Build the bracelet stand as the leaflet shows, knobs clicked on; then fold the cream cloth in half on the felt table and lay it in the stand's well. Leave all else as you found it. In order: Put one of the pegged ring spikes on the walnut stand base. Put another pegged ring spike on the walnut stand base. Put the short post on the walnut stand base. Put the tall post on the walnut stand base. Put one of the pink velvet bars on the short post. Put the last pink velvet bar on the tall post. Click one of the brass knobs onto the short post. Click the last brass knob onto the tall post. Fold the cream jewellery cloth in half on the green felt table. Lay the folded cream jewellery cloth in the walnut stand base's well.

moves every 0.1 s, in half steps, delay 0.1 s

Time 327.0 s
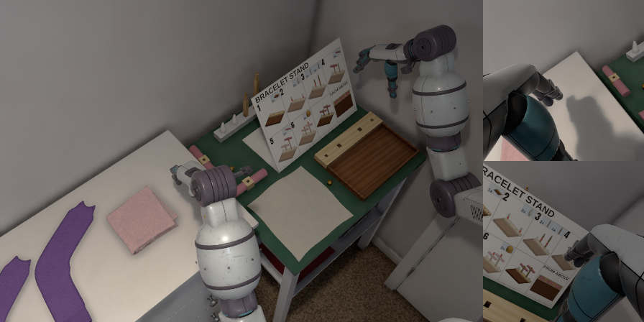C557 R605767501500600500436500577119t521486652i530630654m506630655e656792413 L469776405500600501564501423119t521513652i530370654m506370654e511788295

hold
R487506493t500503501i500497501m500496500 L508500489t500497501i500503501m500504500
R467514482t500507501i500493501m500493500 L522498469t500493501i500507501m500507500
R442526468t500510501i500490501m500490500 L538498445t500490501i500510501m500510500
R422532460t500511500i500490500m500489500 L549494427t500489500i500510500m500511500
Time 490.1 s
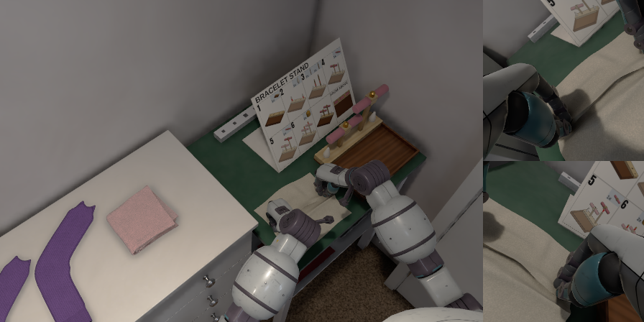C557 R568834438501600499438501578000t521556653i531567655m505560654e644807327 L531832408500600500545500410000t524439650i530425653m506441653e478807292

R500468497497498497500t502516494 L503468500499500499500
R500474497 L503474500
R500486497 L503486500m500501499
Rt500496500i499497499m500505500 Lm500500499
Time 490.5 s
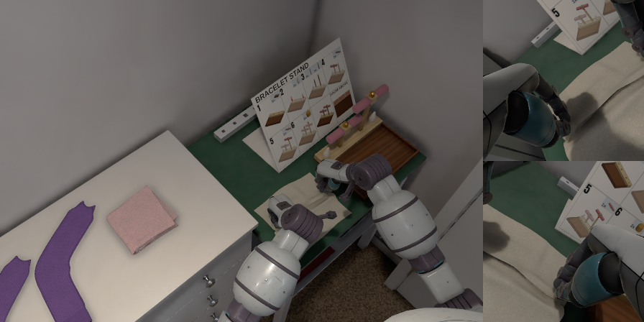C557 R569828437502600498437503578000t521556653i531567655m505560654e644806329 L531826408501600500545499410000t524439650i530425653m506441653e478806294

hold
Rm500504501 Lt499495498i500504499m500500499
Rt501505498i500494498m501500500 Lt498503501i500499501m500498501
Rt501503499i500496499m500499500 Lt498506501i500497501m500497501
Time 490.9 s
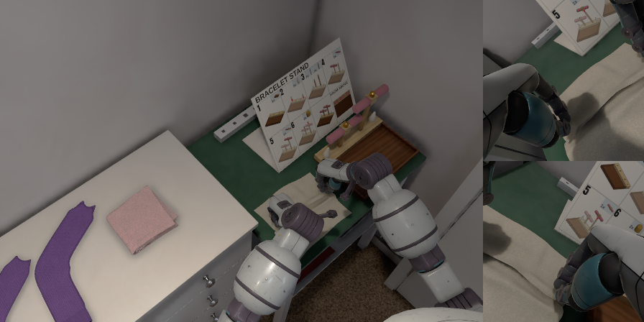C557 R569828437502600498437503578000t521552653i530566655m506564654e644806330 L531826408501600499545499410000t523440651i530424653m506440653e478806294

Rm500499500 Lt498506501
Lt498505501
hold
Rt501502500
Lt498508502i500499500m499497501
Ri500498499 Lt498506502i500503500
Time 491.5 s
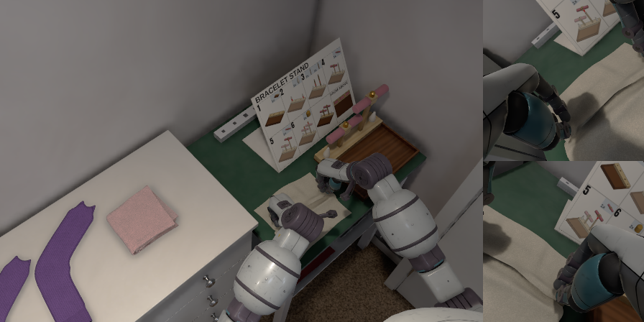C557 R569828437502600498437503578000t520551653i530565655m506564654e644806330 L531826408501600499545499410000t523443651i530422654m506438653e478806294

Rt501502499m500500499 Lt498505502i500503501
Rt501501499m500500499
Rt501501499 Li500504500
Rt501503499i500497499 Lt500499500i500506500
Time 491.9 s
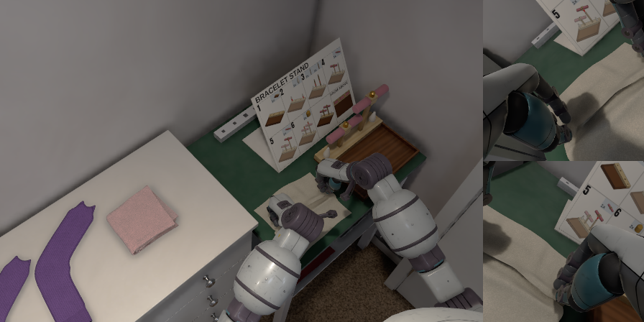C557 R569828437502600498437503578000t520551653i530566655m506564654e644806330 L531826408501600499545499410000t521449653i530424655m505436654e478806294

Rt501504499 Li500506500
R494500506t501502499i499498499m500501500 L494502506t500506500i500502500m500493500
R487502516t501495500i500504500m500506501 L486502514t500510500i500497499m500490500
R478502528t501488500i500514501m500510500 L476504527t500513500i500492499m501488500
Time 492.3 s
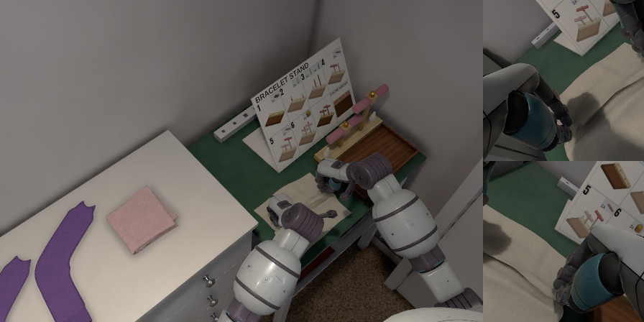C557 R568828438502600498437503578000t521552653i530566655m506564654e644806330 L531826408501600499545499410000t521449653i530430655m505434654e478806294

R469506537501500501500t501487501i500514501m500513501 L466506537500498500500i500493500e486486520
R466510540i499508500 L462512541
R471514538 L466516537
R479518527 L478520526500500500500m500499500
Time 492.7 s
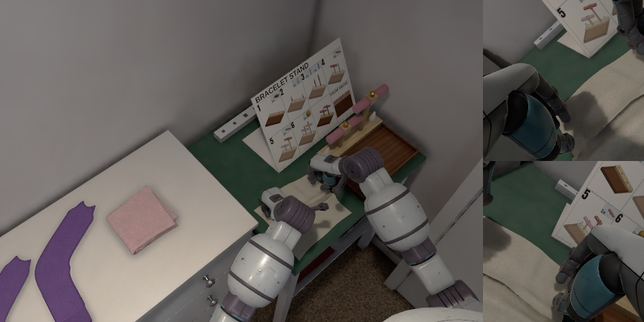C557 R563829444501600498437502577018t521539653i530579655m506577655e638804335 L525827415500600499545499411019t521462653i530423654m506423654e476804298

R489520514 L487520516
R497520506 L496516507
L499510501
hold
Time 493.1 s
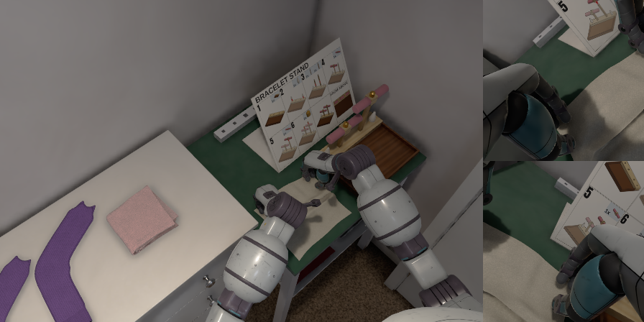C557 R560833448501600498437502578020t522538653i529578655m506578655e635803337 L522831419500600499545499411020t521462653i530422654m506422654e476803298

hold
hold
R500502500 L501502499
R500508500 L501508499
R499518499 L500516500
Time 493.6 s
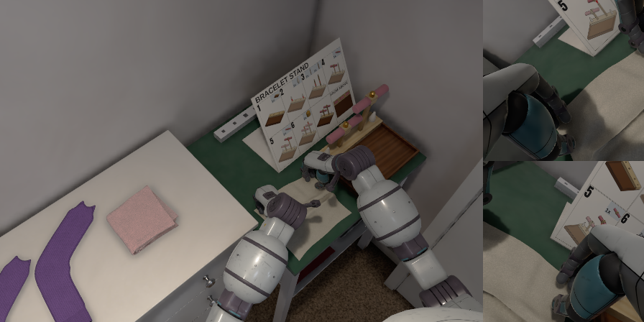C557 R560833448501600499437502578020t522538653i529578655m506578655e635803337 L522832419500600499545499411020t521462653i530422654m506422654e476803298

R499522499 L500520500
R499520499 L500518500
R501514499 L501514499i500499500
R501512499
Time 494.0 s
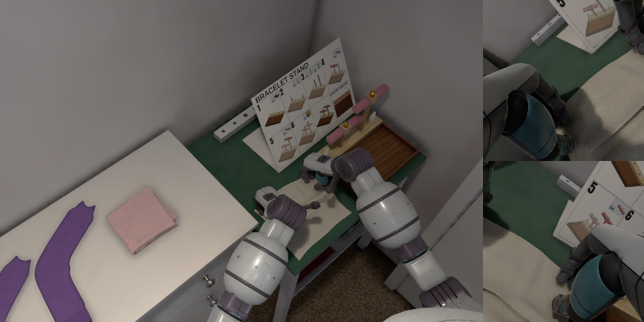C557 R559836448501600499437501578019t521538653i529577655m506578655e635804336 L522834419500600500545500411020t521463653i530423654m506422654e476804297

R501510499i501501500 L500510500
R500508500i501501500
hold
R500508500m500500499 Li500499501
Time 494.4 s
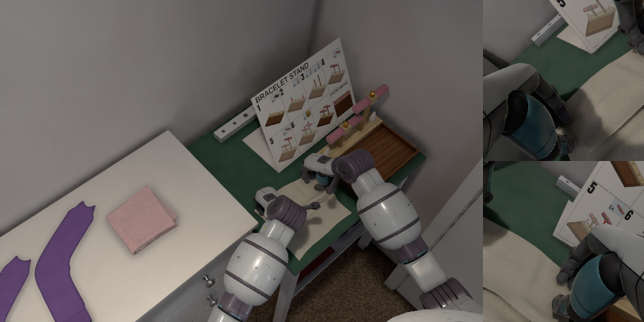C557 R560836448501600499437501578020t522538653i530578654m506579655e635804336 L522834419500600500545499411020t521462653i530422654m506422654e476804297

Rt500499500
hold
Rt499498500 Lt501500501
Rm500500501 Le513508493
Le535520484
Lt501501500e554528477
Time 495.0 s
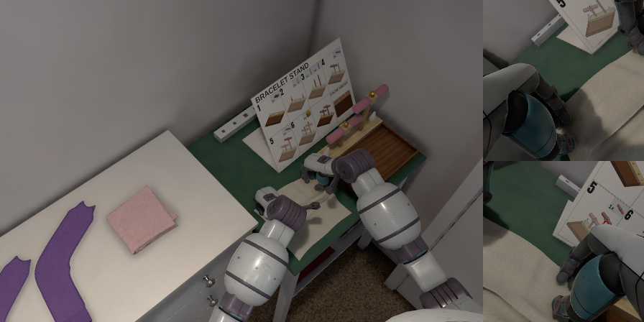C557 R560836448501600499437501578021t521537653i530578654m506579654e635804336 L522834419501600500545499411019t521462654i530422655m506422654e477804297

L501510501e562530474
Le555524478
Li500498501
Rt500501500 L501510499
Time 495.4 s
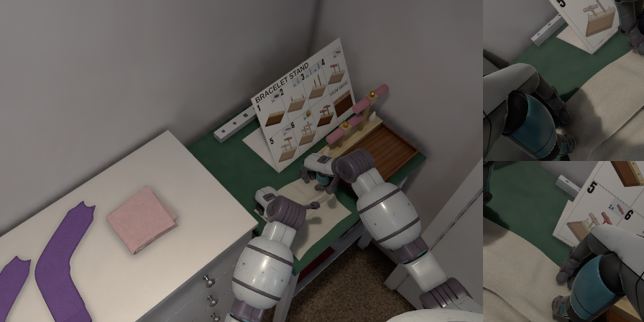C557 R560836448501600499437501578021t521537653i530578654m506578655e635804336 L522834419501600500545499411020t521462653i530423655m506422654e489810293

hold
Li501497500
hold
hold
R497508503m501500500 L499510504
